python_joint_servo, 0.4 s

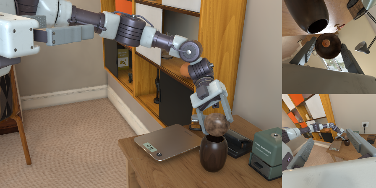R joints 42 44 -1 133 -61 19 -84, 424 -73 496, 19 98 -7, 98 -20 -6, 104. L joints 66 48 -77 46 -44 47 -13, 663 308 161, 41 -78 -48, 75 0 66, 74. Torso joints 755. Camera 737 -490 582, -34 86 -38, 93 37 0
right.servo_j([0.742, 0.765, -0.020, 2.330, -1.067, 0.325, -1.467])
right.gripper.move(0.104)
left.servo_j([1.150, 0.830, -1.337, 0.809, -0.766, 0.816, -0.223])
left.gripper.move(0.074)
torso.move(0.755)

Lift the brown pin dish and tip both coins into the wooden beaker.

left.servo_j([1.050, 0.809, -1.231, 0.710, -0.704, 0.963, -0.180])
left.gripper.move(0.065)
